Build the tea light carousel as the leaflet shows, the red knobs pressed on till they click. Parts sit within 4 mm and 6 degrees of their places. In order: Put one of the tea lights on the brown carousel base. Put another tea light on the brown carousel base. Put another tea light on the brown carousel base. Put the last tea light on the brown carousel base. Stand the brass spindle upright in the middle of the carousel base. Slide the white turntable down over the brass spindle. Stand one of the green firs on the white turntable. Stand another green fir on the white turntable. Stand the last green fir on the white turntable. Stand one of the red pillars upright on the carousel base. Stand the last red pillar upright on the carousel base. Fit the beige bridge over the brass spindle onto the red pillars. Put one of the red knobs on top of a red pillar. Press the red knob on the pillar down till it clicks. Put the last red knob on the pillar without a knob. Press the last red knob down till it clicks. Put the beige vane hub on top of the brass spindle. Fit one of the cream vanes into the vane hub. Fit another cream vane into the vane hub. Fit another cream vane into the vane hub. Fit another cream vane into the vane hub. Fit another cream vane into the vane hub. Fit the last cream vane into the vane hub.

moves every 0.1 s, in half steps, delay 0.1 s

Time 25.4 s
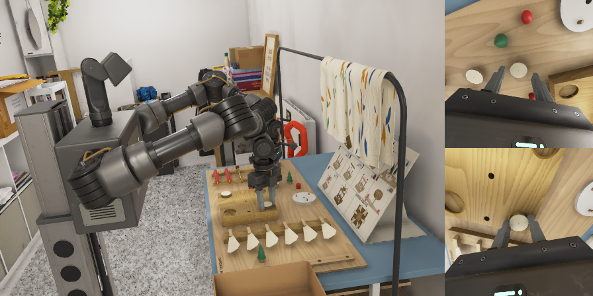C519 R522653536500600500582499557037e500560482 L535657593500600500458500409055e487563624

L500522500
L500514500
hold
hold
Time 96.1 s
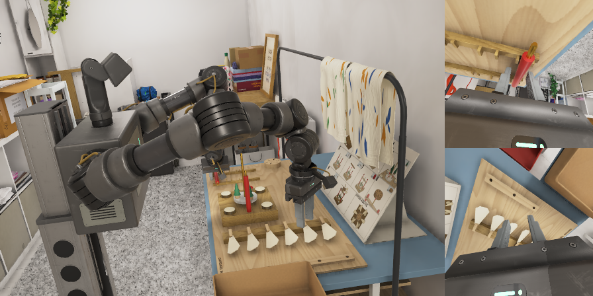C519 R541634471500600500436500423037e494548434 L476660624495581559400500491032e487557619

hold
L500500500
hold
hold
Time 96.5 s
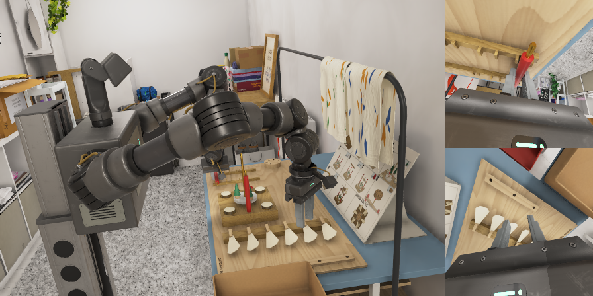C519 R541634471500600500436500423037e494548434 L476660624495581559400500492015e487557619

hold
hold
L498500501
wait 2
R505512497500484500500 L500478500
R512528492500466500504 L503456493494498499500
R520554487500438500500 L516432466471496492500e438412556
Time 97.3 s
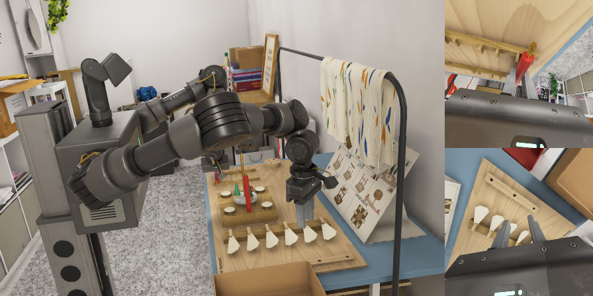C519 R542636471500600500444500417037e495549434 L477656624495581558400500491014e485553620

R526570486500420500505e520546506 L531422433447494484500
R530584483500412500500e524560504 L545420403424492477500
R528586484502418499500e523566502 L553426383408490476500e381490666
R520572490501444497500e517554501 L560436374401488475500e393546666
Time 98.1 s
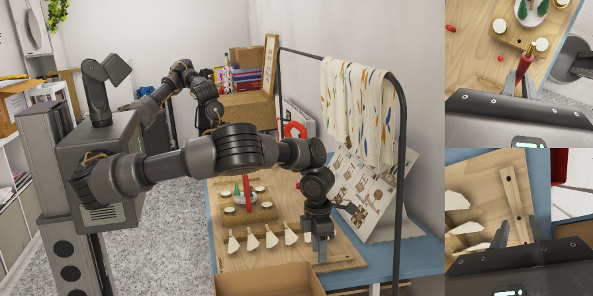C519 R549658467500600500509500400042e501565436 L496631583520587456404507471014e451555665

L551480401413492487500
L536506437440494491500
L520522468468496494500
L505520490487498499500
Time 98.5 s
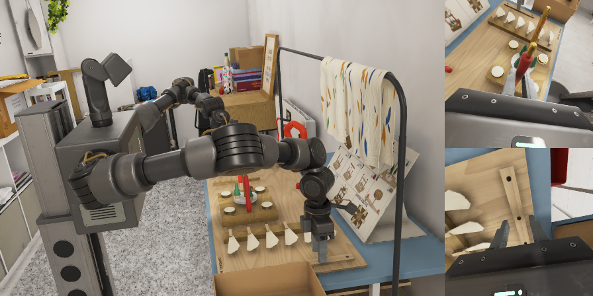C519 R549658467500600500509500400042e501565436 L503631569527560425406501466014e449572671

L500512496
hold
L500502500
hold
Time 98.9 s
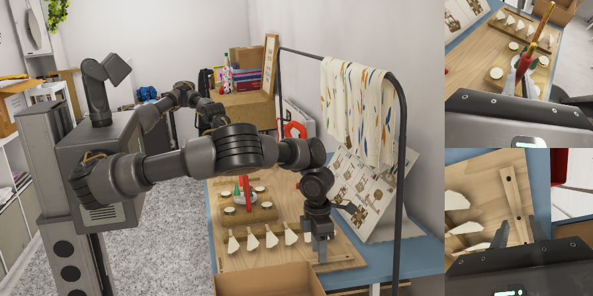C519 R549658467500600500509500400042e501565436 L503632569528559424406500466014e449574672

L500502500
L500506500
L500510500
L500512500
L500514500
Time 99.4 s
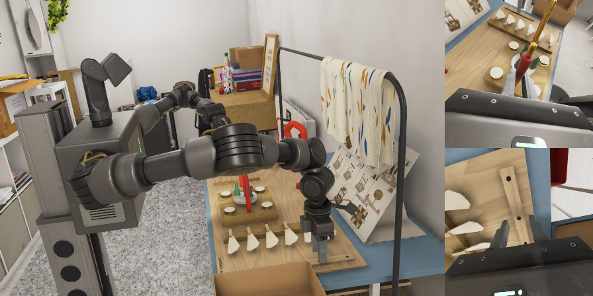C519 R549658467500600500509500400042e501565436 L503633569527559424406500466014e449575672

L500514500
L500512500
L500512500
L500512500
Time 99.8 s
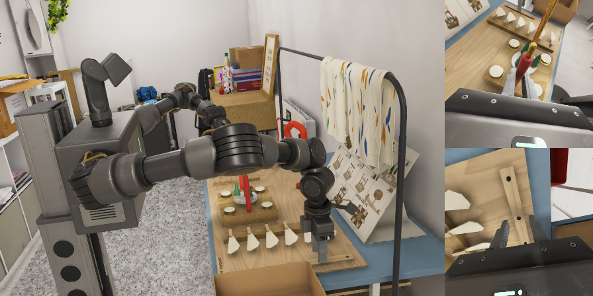C519 R549658467500600500509500400042e501565436 L503636569527559424406500466014e450577671

L500512500
L500510500
hold
hold
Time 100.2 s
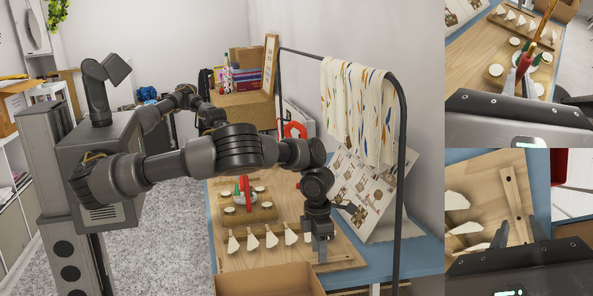C519 R549658467500600500509500400042e501565436 L503638569527559424406500466014e450578671

hold
R500510500
R500522500
R499528498
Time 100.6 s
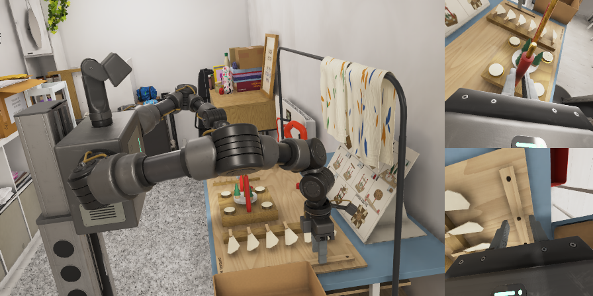C519 R549660467500600500509500400042e501566436 L503638569528559424406500466014e450578671

R499526498
hold
R500506500
hold
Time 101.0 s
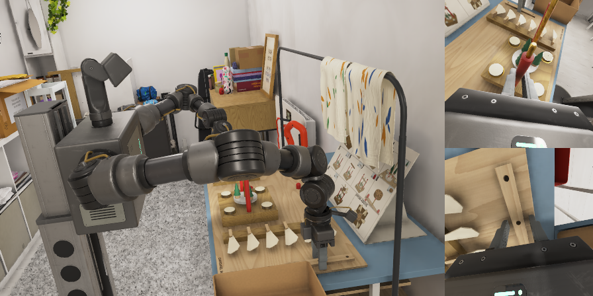C519 R549663467500600500508500400042e501568436 L503638569527559424406500466014e450578671

R500500500500500500472 L497500499499500498514
hold
hold
L500500500
hold
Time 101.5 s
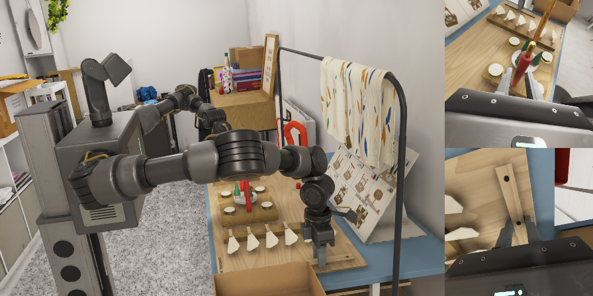C519 R549663467500600500509500400023e501568436 L503638569528559424406500466028e450578672

hold
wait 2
R498480501 L495488515
R497456507500498500500 L490474533503500501500
R489424524500488500500 L486462556508500502500
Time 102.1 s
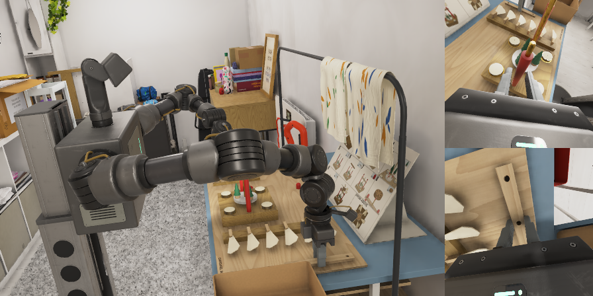C519 R549660467500600500509500400023e501566436 L502636571528559424406500466028e447577673

R476404544500478500500 L488458574518500505500e449452521
R465396565500466500500 L501458602540500515500e471426502
R458398579500458500500 L516462625564500523500e506396472
R453406587501452502500 L527472639583500530500e544376439
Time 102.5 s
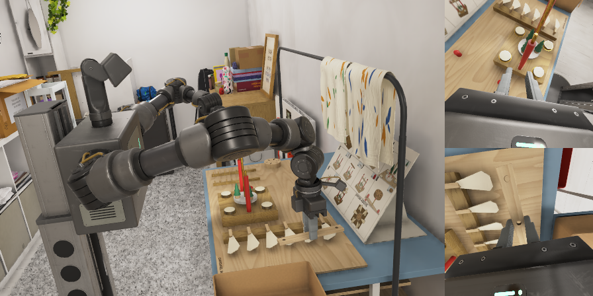C519 R543641478501600500529500404023e498553439 L502629590522577440406501466028e441565674

R452410592501450502500 L532484643590500533500e571370410
R450416596501448502500 L532502632587500532500e586392393
R450418601500446500500 L530520609577500527500e587426395
R447424603498446501500 L518536569551500517500e565470427
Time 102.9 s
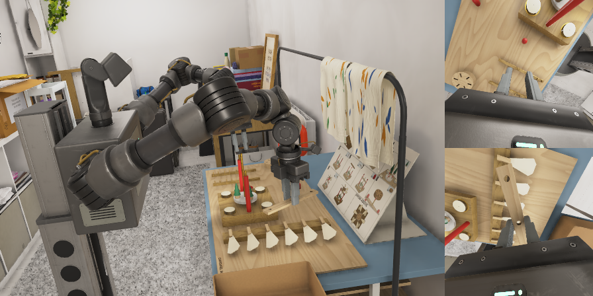C519 R533624496500600500560500420023e494540449 L507628614504599489406500466028e455545657

R446424605498444501500 L508538535526500507500e538496464
R443428608500444500500 L500526512
R441430609500442500500 L499510503
R443438608501442502500
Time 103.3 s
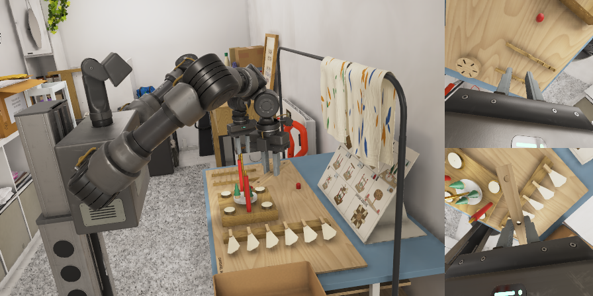C519 R522610517501600499585499448023e488530465 L508634619500600500406500466028e460545653

R444444609501440502500
R442452613501438502500
R438460615500438500500
R445484607500444500500
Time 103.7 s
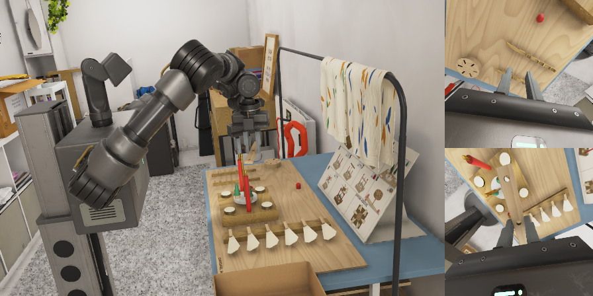C519 R512601535500600500598500481023e482524478 L508634619500600500406500466028e460545653

R454512588502454499500
R472532553500472500500
R488536522501488502500 L502500499
R498524504
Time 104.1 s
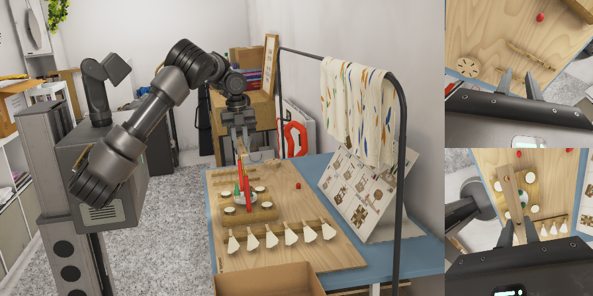C519 R504605550500600499600500508023e477525492 L508634619500600500406500466028e460545653

R500508500502500499500
hold
hold
hold
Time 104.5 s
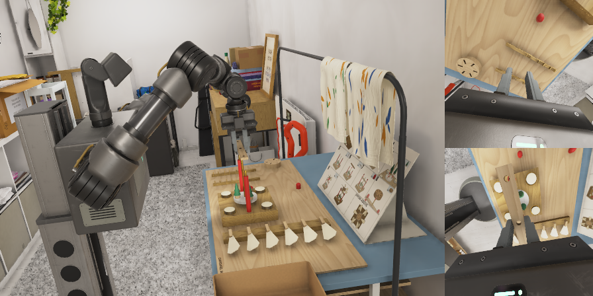C519 R504606551501600500600499508023e478526492 L508633619500600500406500466028e460545653

R501504497
R501508497
R499510498
R497512499
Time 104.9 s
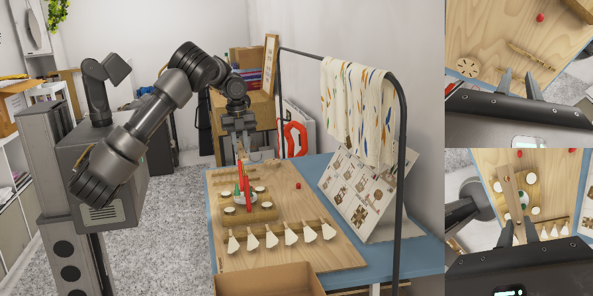C519 R504607550501600500600499508023e478526492 L508634619500600500406500466028e460545653

R498512501
R500512500
R502512499
R499512498
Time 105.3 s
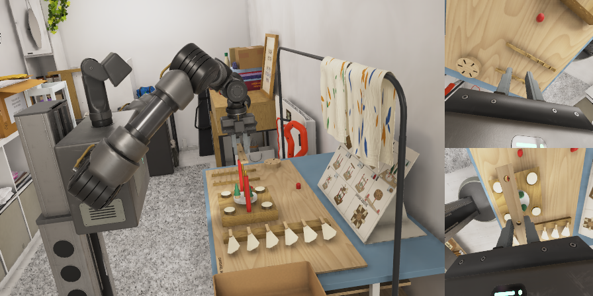C519 R504609550501600500600499508023e479527492 L508634619500600500406500466028e460545653

R500512500
R500512500
R501514502
R501512502
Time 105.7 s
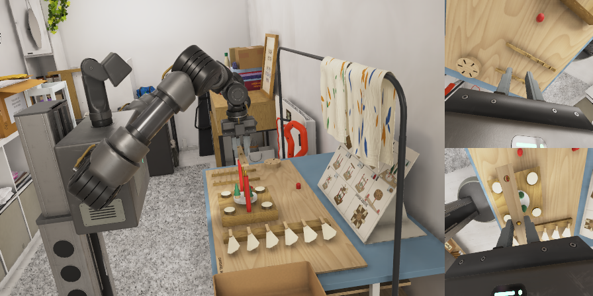C519 R504612550500600500600500508023e481529492 L508634619500600500406500466028e460545653

R501512502
R500512500
R498514501
R500512500
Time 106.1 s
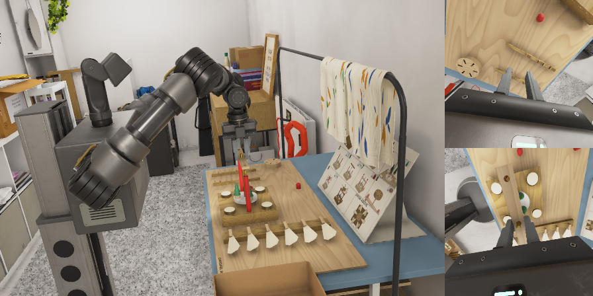C519 R504614551501600500600499508023e482530492 L508634619500600500406500466028e460545653

R500512500
R500512500
R500512500
R500512500
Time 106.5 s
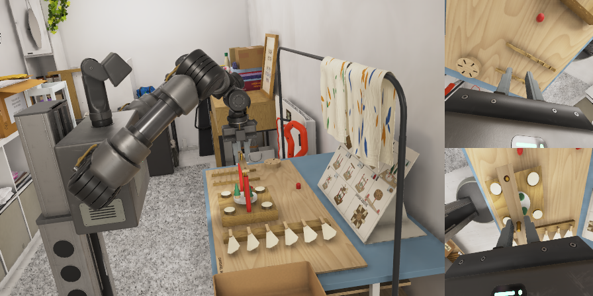C519 R504617551501600500600499508023e483532492 L508634619500600500406500466028e460545653

R500512500
R500512500
R500512500
R500512500
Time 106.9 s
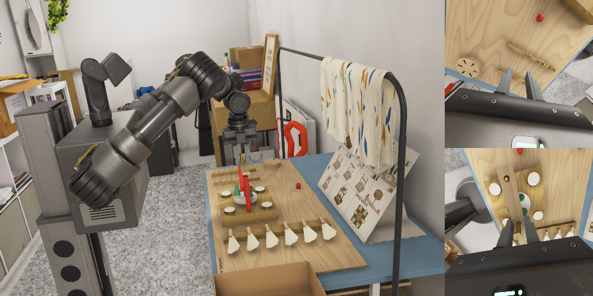C519 R504619551501600500600499508023e484533492 L508634619500600500406500466028e460545653

R499512498
R499508498
hold
R500500500
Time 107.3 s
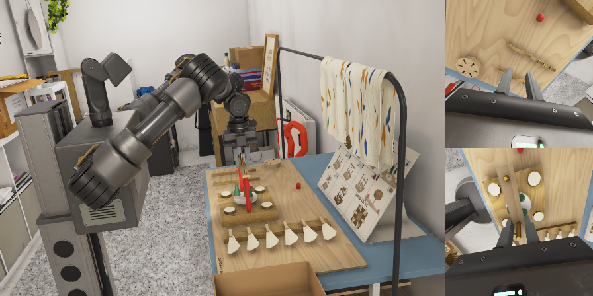C519 R504621551501600500600499508023e484534492 L508634619500600500406500466028e460545653

hold
hold
R500500500500500500513
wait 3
R499490498 L500502493500502500503
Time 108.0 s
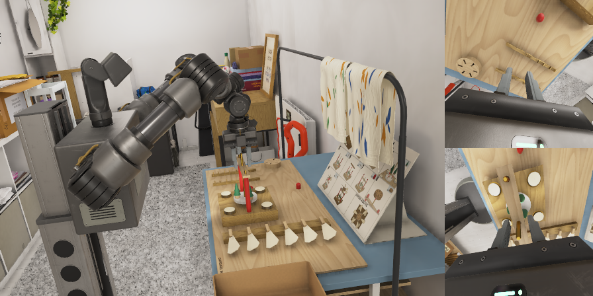C519 R504621551501600500600499508036e484534492 L508634619500600500406500466028e460545653

R499470498 L501506476500506500500
R497448481e479462478 L504514450500512500506
R491438444 L505524423500518500500
R491450404 L507538403500524500500
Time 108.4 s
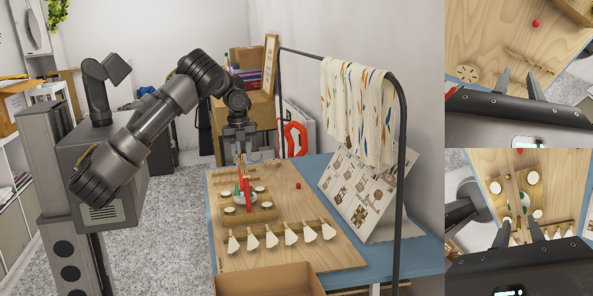C519 R504613547501600500600499508036e481528488 L509636611500600500404500473034e464546648

R496476372 L508550390501526502500
R512504359 L509560399500524500500e562526430
R527524357 L508568419500520500500
R543538363 L503564448500514500503
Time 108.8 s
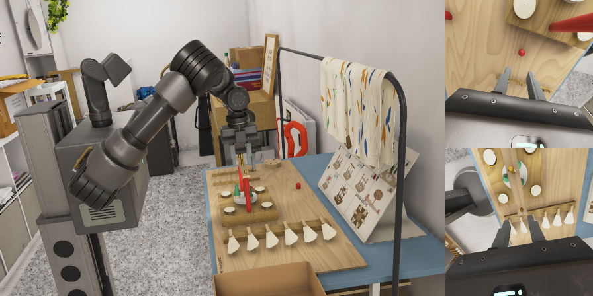C519 R506612521501600500600499508036e484525463 L511647592500600501401500489034e477551635

R554546373 L501550476
R568552383 L500532493
R580554392e518536439 L500516500
R589556405e520538461
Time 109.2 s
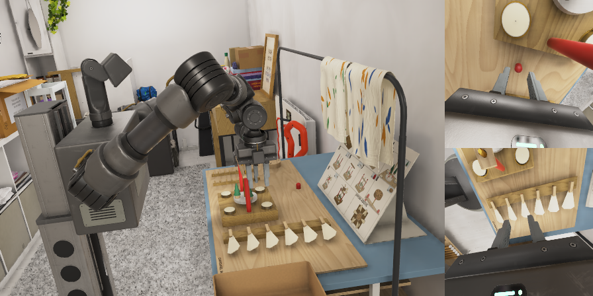C519 R518621498500600500600500508036e488532446 L511655589500600501400500491037e480556633

R591556420500500500500
R578552443e531552485
R552544467e528550492
R526532486e519534497
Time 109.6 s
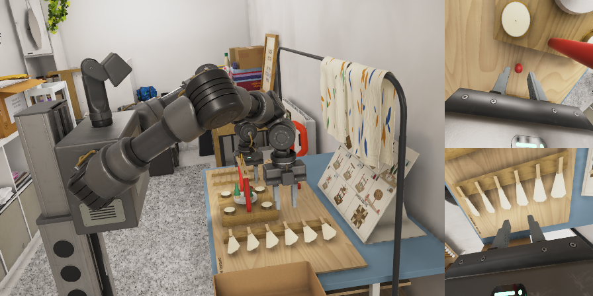C519 R533632486499600500600501508036e493541443 L511655589500600500400500491037e480556633

Re508516502
hold
hold
hold
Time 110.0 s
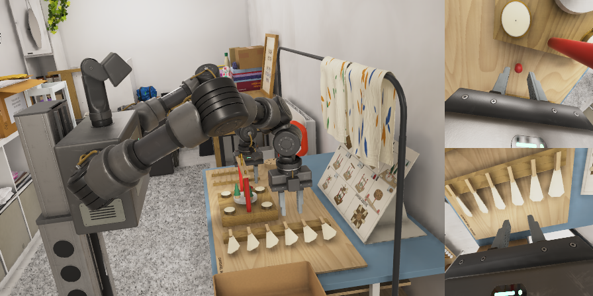C519 R534634485500600500600500508036e494543442 L511655589500600500400500491037e480556633

L500514500
L500528500
L498538501
L501534502
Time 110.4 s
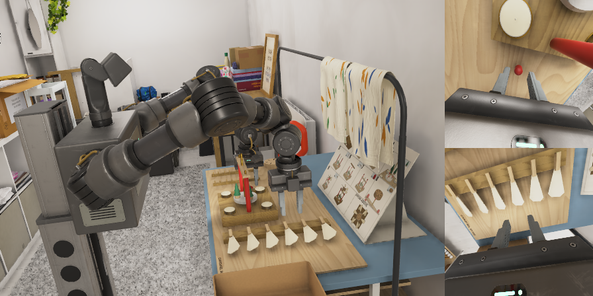C519 R535634485500600500600500508036e494543442 L511659589500600501400500491037e481559633

L500522500
R500500500
hold
L500498500499500498471
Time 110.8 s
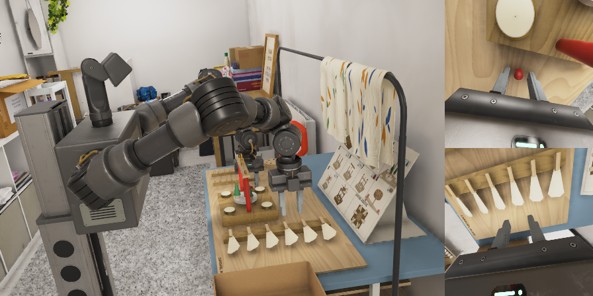C519 R535634486500600500600500508036e494543442 L511662589500600500400500491037e482561633

hold
hold
L500500500
hold
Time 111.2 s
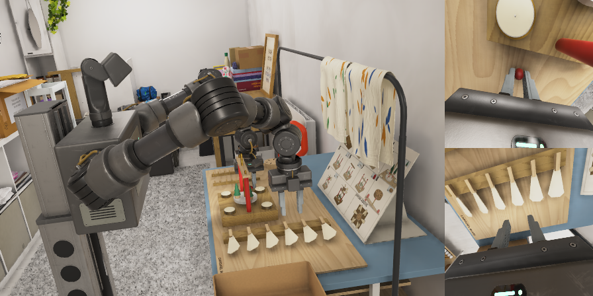C519 R535634486500600500600500508036e494543442 L511662589500600500400500491017e482561633

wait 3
L500482500
L500464500
L500444500e484458501
L497436499
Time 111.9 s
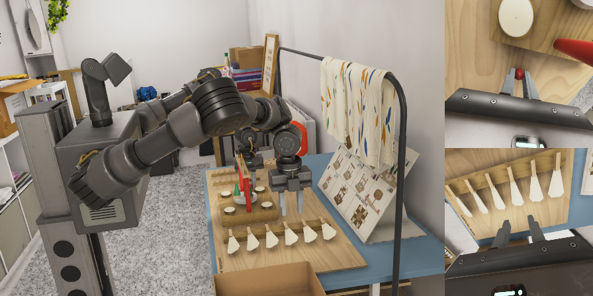C519 R535634486500600500600500508036e494543442 L511659589500600500400500491017e481559633

L500432500
L500430500
L499428498
L496422493
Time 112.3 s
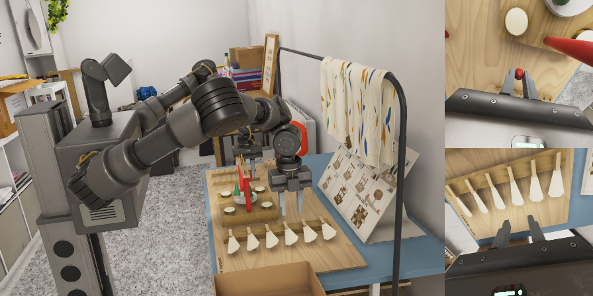C519 R535634486500600500600500508036e494543442 L511644589501600500400501491017e476548634

L490406480e473438484
L484390463e470426472
L475380447e468422461
L472386437e472430456
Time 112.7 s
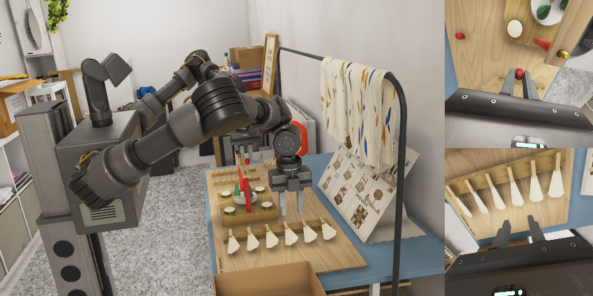C519 R535634486500600500600500508036e494543442 L509626584501600500400501491017e471535630

L470412434e480446454
L470440434e488462455
L478484455
L489514479
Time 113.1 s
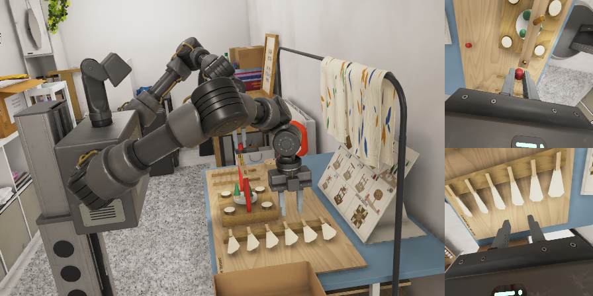C519 R535634485500600500600500508036e494543442 L503610572501600500400501491017e468527622

L498522497
hold
hold
hold
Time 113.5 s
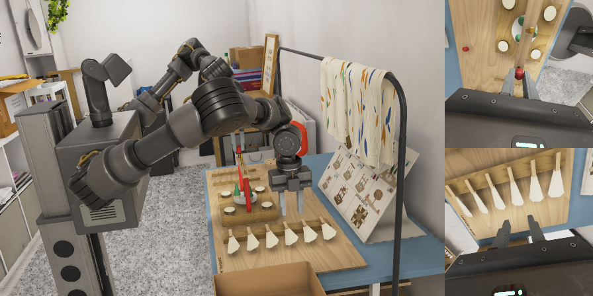C519 R535634486500600500600500508036e494543442 L503613570500600500400500491017e469528622

hold
L500504500
L500510500498500501500
L500512500
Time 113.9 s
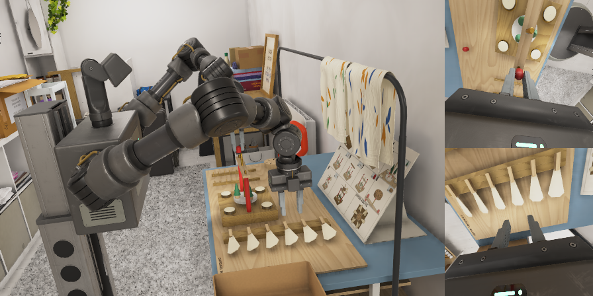C519 R535634486500600500600500508036e494543442 L503613570500600500400500491017e469529622

L500512500
L500512500
L500512500
L500512500
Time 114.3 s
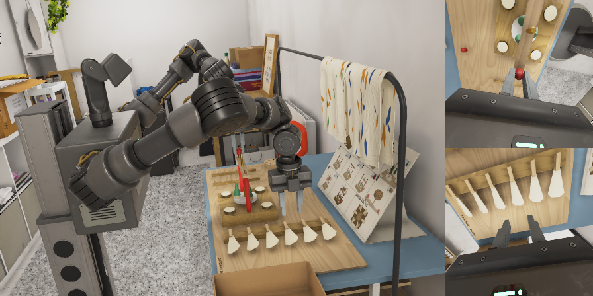C519 R535634486500600500600500508036e494543442 L503615570500600499400500491017e471531622

L500512500
hold
hold
hold
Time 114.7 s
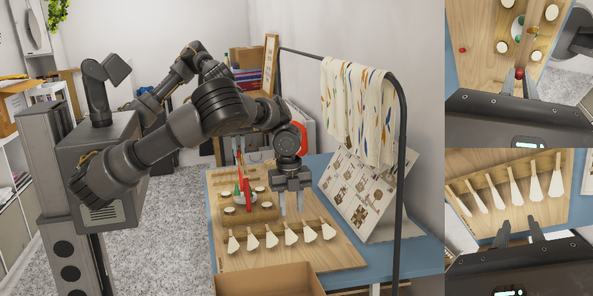C519 R535634486500600500600500508036e494543442 L503617570500600499400500491017e471532623

L499500498500500500510
L500500500500500500509
hold
hold
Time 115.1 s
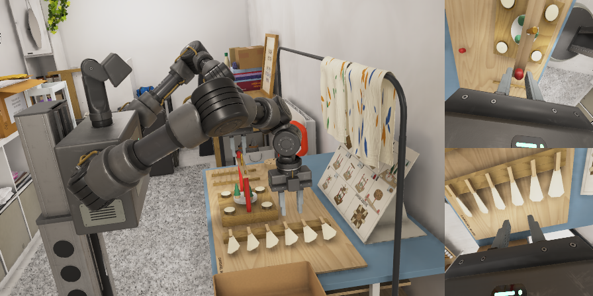C519 R535634486500600500600500508036e494543442 L503617570500600499400500491026e471532623

L500498500
L497488499
L497478499
L499474498
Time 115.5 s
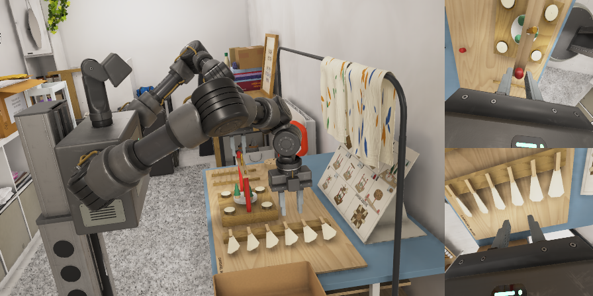C519 R535634486500600500600500508036e494543442 L503615570500600499400500491026e470530623

L500476500
L500484500
hold
hold
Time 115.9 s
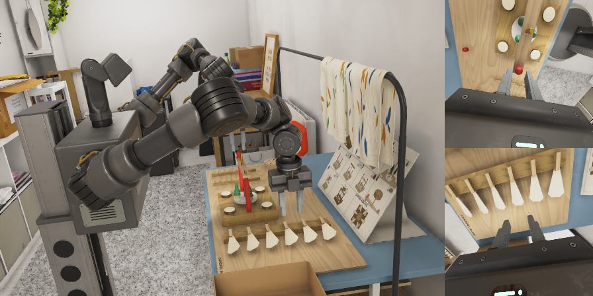C519 R535634486500600500600500508036e494543442 L503612570500600499400500491026e469529622

L498500501500500500474
hold
L500500500
hold
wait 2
